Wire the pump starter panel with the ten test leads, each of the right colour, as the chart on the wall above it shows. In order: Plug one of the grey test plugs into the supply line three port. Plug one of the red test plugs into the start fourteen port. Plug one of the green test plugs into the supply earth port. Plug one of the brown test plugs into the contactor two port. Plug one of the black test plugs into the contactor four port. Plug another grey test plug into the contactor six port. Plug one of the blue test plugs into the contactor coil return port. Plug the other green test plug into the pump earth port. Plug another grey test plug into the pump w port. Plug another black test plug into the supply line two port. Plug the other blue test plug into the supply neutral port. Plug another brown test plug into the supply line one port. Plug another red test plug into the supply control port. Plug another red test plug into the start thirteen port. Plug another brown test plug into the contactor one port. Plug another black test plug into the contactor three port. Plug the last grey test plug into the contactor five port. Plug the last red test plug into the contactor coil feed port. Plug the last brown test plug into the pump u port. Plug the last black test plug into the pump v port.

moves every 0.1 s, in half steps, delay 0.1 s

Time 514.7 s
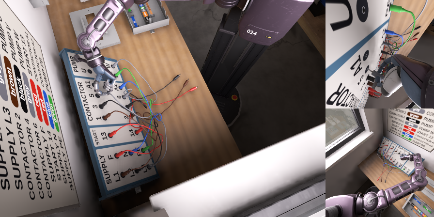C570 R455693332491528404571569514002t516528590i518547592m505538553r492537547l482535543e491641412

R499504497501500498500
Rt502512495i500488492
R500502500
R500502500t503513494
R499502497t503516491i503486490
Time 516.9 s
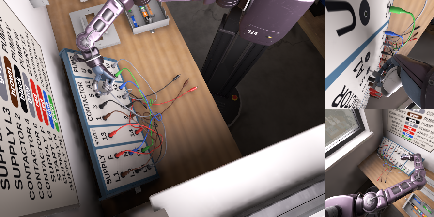C570 R454694333491529405572568514002t515529590i515548592m505538553r492537547l482535543e491642411

hold
hold
hold
hold
hold
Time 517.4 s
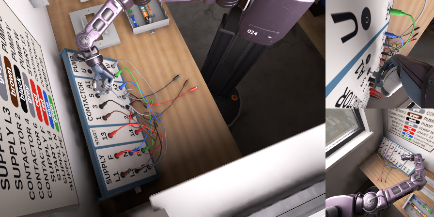C570 R454694334491529405572568514002t515529591i515548592m505538553r492537547l482535543e491642412

hold
hold
hold
R499506502t505525481i507477479
R496508499t505526480i507477478
R491510499503504499500
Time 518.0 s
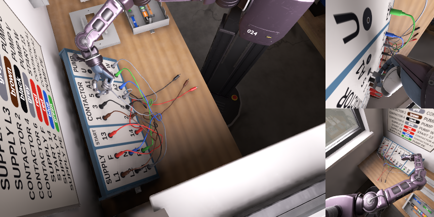C570 R454694334491529405572568514002t515529591i515548592m505538553r492537547l482535543e491642411

R487510498504506501500i507476478
R482512498
R481512497504504501500
R477514495
R474516492506504502500
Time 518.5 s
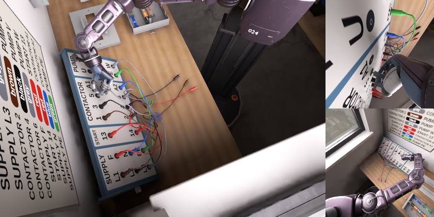C570 R452695333489531405572568514001t514530590i515549592m505538553r492537547l482535543e491643408

R471518490t505524481i507474477
R473516490503504502500
Rt505523483i507471477
hold
R497506498499500502500
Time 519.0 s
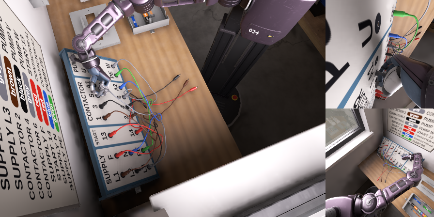C570 R450696333487533406572568514000t513533588i515552592m505538552r492537547l482535543e491645404

R511502502497498501500
R512500503
hold
R509500501500498500500
hold
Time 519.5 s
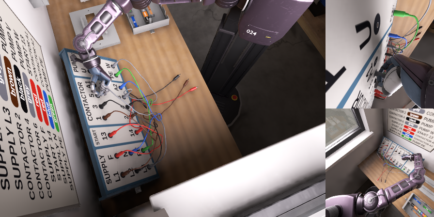C570 R450696333488531406572568513000t513531589i515551592m505538553r492537547l482535543e491643409

hold
hold
R504498501500500500500
hold
hold
hold
R504498501
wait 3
Ri506473478
Rt504518488i505478484m500499502r500499502l500500501
Rt502504498i502492495m500498506l500499503
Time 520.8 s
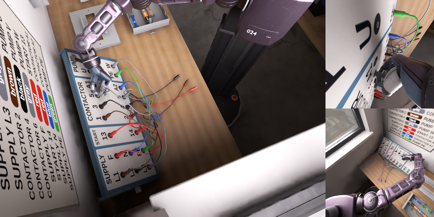C570 R450696333488531406572568514000t514531590i515550592m505538553r492537547l482535543e491643408

Rt501494500i500504499m500500507r500498507l501498506
Rt500492501i499506500m500501506r500499504l500499504
Rt500492502i499507500m500500505
Rt500496501i499504500r500500502l500500501
Rt500499500i499501500m500500504l500500501
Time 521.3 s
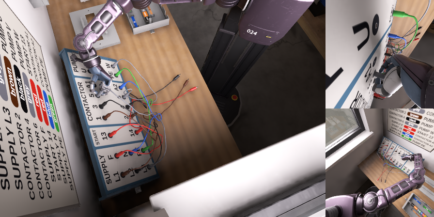C570 R451696334488531406572568514010t514524591i515555592m505537560r492535552l482533548e491643409

Rt500501499l500500501
R505500496i500499500m500501503r500500501l500500501
Rm499501503
R508500496m499501503r500499501l501500501
R507498497
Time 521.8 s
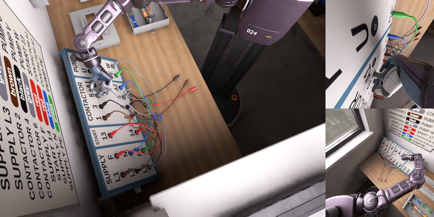C570 R451696334488531406572568513011t514523590i514556592m505536562r492534555l482533549e491643409

R509494504
R511484512m500500502
R523458523m501500500
R537432527501500498500m500500499
R552426523504500491500m500500498
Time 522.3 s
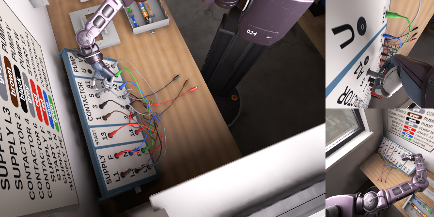C570 R454691337488531406572568514010t514523590i515556592m505537564r492534555l482533550e491641415

R562440515506502480500
R567482504516506465500
R567520496525508454500
R569542493532512452500
R572544497537516455500
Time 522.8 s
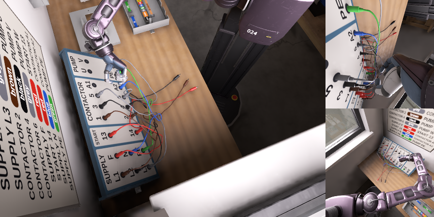C570 R469685339494545411587546517010t514523590i515556592m505537562r492534555l482533550e492637424

R575540502541520460500
R576538505543522464500
R572534507545526468500
R572532507546528470500
R569528507545532472500
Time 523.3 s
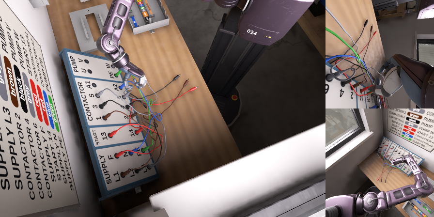C570 R489697341498578437600508506010t514523590i515556592m505537562r492534555l482533550e492639422

R571528509545534475500
R568524509545534475500
R567524511545536475500
R565522510543538475500
R565522510543538475500
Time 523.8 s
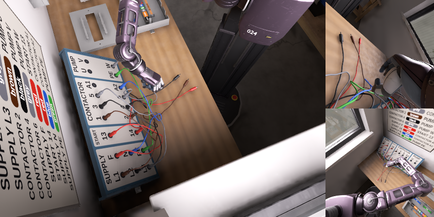C570 R504704344502595468597491478010t514523590i515556592m505537562r492534555l482533550e492639421

R564522511542538477500
R563522513542540477500
R563522513542542477500
R565522514542542477500
R565522514539542478500
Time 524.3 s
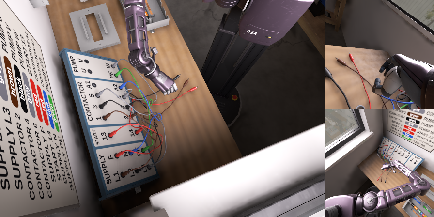C570 R520710348516599501581487443010t514523590i515556592m505537562r492534555l482533550e491641419

R564524516539544478500
R566526517539544478500
R566528517537544477500e498504489
R563536518528534483500
R557540516519524489500
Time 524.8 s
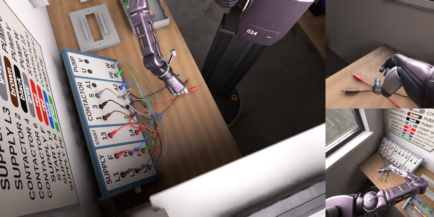C570 R537716353538590522553498415010t514523590i515556592m505537562r492534555l482533550e491643416

R537530510511512495500
R517512504
hold
hold
hold
hold
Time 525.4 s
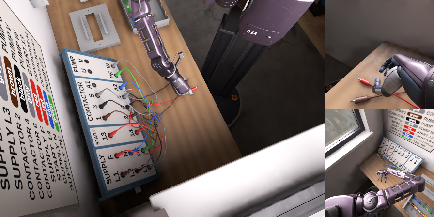C570 R543721355543587524546502411010t514523590i515556592m505537562r492534555l482533550e491645413

hold
R500500500
hold
R501500498
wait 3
R518524512500504500500
R535550523500506500500
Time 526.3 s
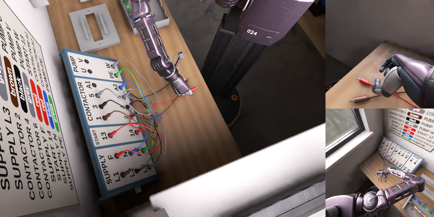C570 R542721355543587524546502411010t514523590i515556592m505537562r492534555l482533550e491645413

R541562525500506500500
R534554518500504500500
R521546512
R511536505
R505522503t500504499i500495498m500500499
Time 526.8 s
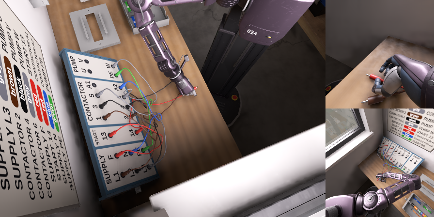C570 R550734360544587523543502410010t514523590i515556592m505537562r492534555l482533550e492651409

R502512501t500503500i500497500m501500500
R502506501t501508497i502493497m500500499r500500499l500500499
Rt500501501i500500501m500500501r499500500l500499500
Rt501506498i501493497m500500499r500500499l500500499
Rt501511495i502488494m500500497r500500498l500500498
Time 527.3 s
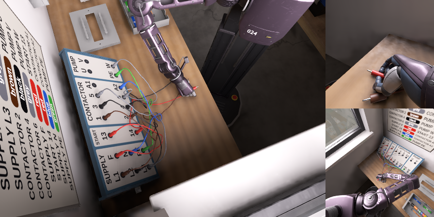C570 R550737360544587523543502410003t515528589i516551590m505537561r492534555l482533549e492653408

Rt503519489i504482488
Rt503520487i504481487m500500497r500500498l501500498
Rm500500497r500500498l501500498
Rt502515491i503485491r500500498
Rt501510495i502489495m500500497r500500498l500500498
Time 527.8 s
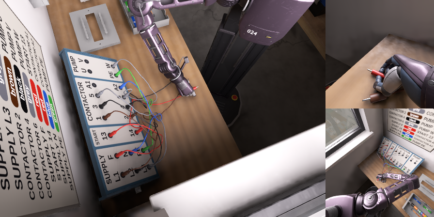C570 R550737360544587523543502410000t515530589i515549590m505537557r492534552l483533547e492653408

Rt501509495i502490495r500500498l500500498
Rm500500498r500500498
Rm500501498r500500498l500501498
hold
R500484500
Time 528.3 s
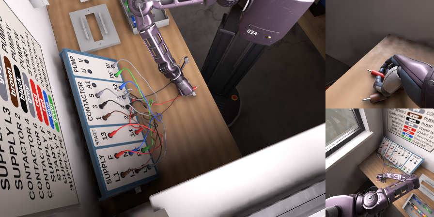C570 R550737360544587523543502410001t515530589i515550591m505537554r492533549l482533544e492653408

R498456499r499501499l500501499
R492428497495492504500
R485410497484480513500t501510494i502489493
R475406498474470521500t501513493i503486492r500501499
R469414496467464524500t501515491i503484490
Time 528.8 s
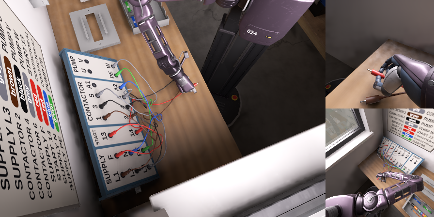C570 R548725360540589521548499412001t515530589i515549591m505538553r491534548l482535543e491646414

R463424495465460525500t502518489i504483488r500501500
R458430494462460525500t503520487i505481486r500501500
R457438496462462525500t503522485i505479484
R456446497460464524500
R453450498458464523500t503523484i505477483
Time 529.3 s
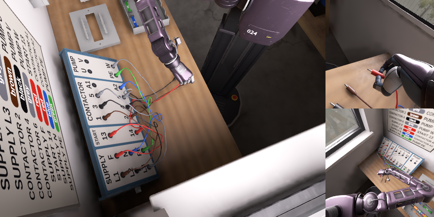C570 R537706358515599500575489434001t515530590i515549591m505538553r492535547l482535543e493639428

R450452496457466525500
R447456496456466526500
R447460496455468525500e522506546
R445462497455468525500e522512543
R443464499454470527500
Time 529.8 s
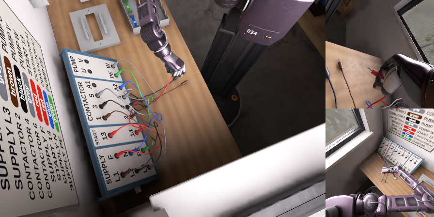C570 R523695356500594466592487464000t515530590i516549591m505538553r492536547l482535543e498637440

R439466498454472527500
R437470497452472528500
R436472496454474530500
R433474496456474533500
R430476494457474536500e508522510
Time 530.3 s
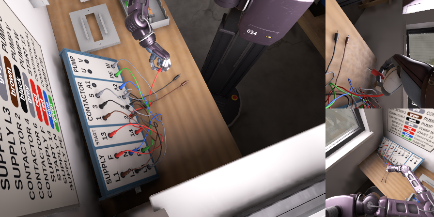C570 R507686355493572431600501491000t515530590i516549592m505538553r492536547l482535543e502640448

R427480495460476538500e503526499
R425484494462478540500e499520494
R423486493466478545500
R419490492469476547500
R414496489472476549500
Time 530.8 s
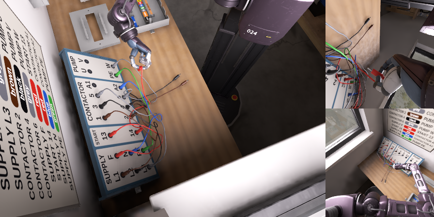C570 R488680353491541409594532506000t515530590i516549592m505538553r492536547l482535543e502645448

R408506487478478548500
R403516484484480549500
R404530482489484538500
R408542480495492523500
R419548480
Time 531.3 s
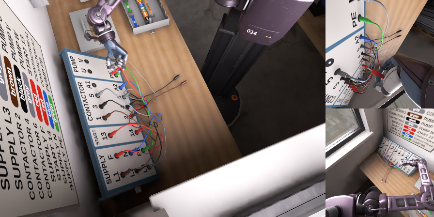C570 R465682350498522402573567513000t515530590i516549592m505538553r492536547l482535543e496641436

R438546481499502504500
R462534485
R484516492
Re501508491
Rt502520487i504481485m500500499r500501499
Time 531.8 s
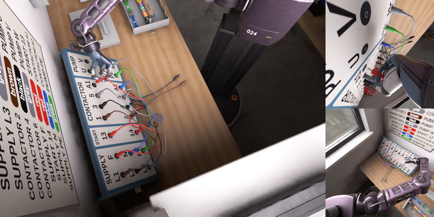C570 R451691346498520402570570513000t515530590i516549592m505538553r492536547l482535543e491637416

Rt501515491i503484489m500501498l500501499
Rt501511495i502488493
hold
Rt501511494m500500501
R504498501
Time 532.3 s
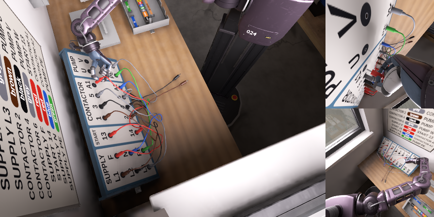C570 R451691346497521402570570513002t515529591i517549592m505539551r492536546l482536542e491638417

R506498502
hold
hold
R503498499
hold
hold
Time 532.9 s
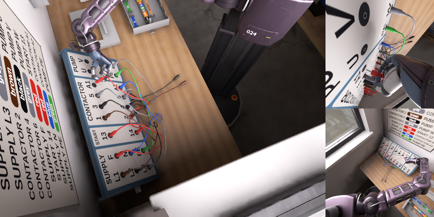C570 R452691346497521402570570513002t515529590i517549592m505539552r492536546l482536542e491638417

R503500499t502512494m500499500l500499501
R498504499501500498500
R497506498
R497506498503500499500
R498504499
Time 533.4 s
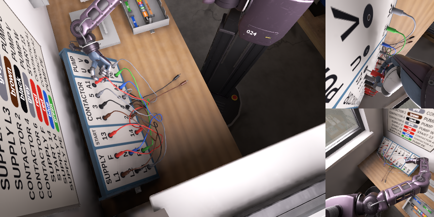C570 R451692346498521402571570513001t515529590i517549592m505538552r492536546l481535543e491638415

R500502500
R498502499t503514493i501487491
Rt504516491i502485489e500512493
R501500498t504519489i503483487
Rt504520487i503481486
